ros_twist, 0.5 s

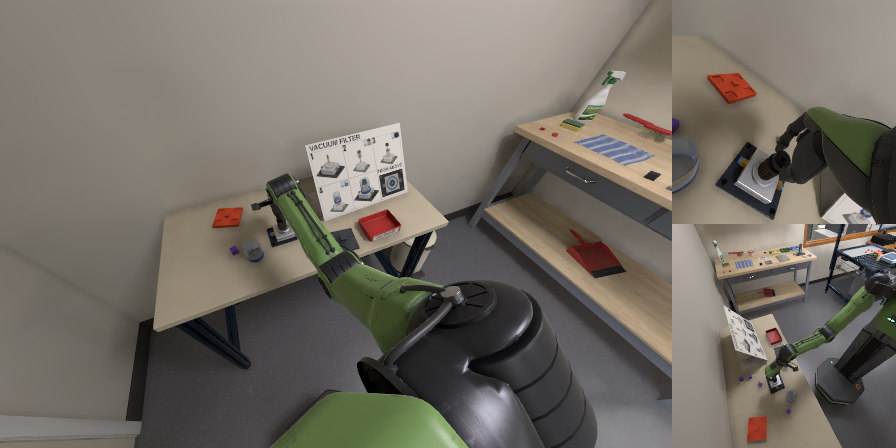R 687 -242 953, 0 0 -100, 97 -23 0, 7, tips 5 31 125, 24 62 126, 6 44 70, -10 42 61. Head -38 48. Camera 112 -48 1544, 53 -41 -74, -62 -79 0

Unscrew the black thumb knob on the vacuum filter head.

twist: {linear: {x: 0.000, y: 0.000, z: 0.000}, angular: {x: 0.00, y: 0.00, z: 0.00}}
gripper: {position: 0.005}
thumb: {thumb_x: -0.025, thumb_y: -0.027, thumb_z: 0.006}
index: {index_x: 0.019, index_y: 0.026, index_z: 0.009}
middle: {middle_x: 0.000, middle_y: 0.000, middle_z: 0.000}
ring: {ring_x: 0.000, ring_y: 0.000, ring_z: 0.000}
head: {pan: 0.00, tilt: 0.00}
